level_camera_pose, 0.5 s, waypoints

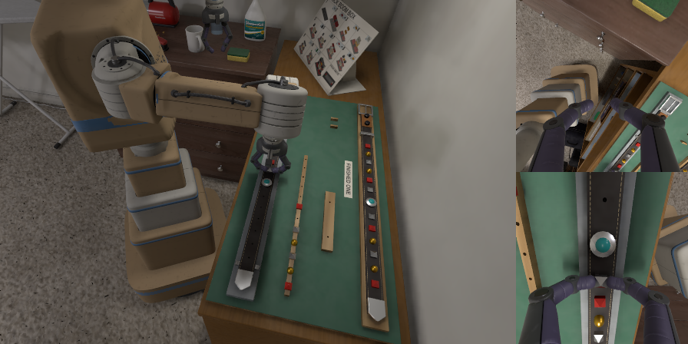R 69 725 623, 0 100 0, -98 0 20, 13, tips 0 -16 130, 0 13 130. L -127 544 1061, 0 100 0, 95 0 31, 25, tips 0 21 146, 0 -20 147. Base. Camera 757, 3 76 65, 100 -4 0
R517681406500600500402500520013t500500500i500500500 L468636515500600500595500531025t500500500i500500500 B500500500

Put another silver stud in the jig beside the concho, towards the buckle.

R517682406500600500402500520000t500503499i500495498
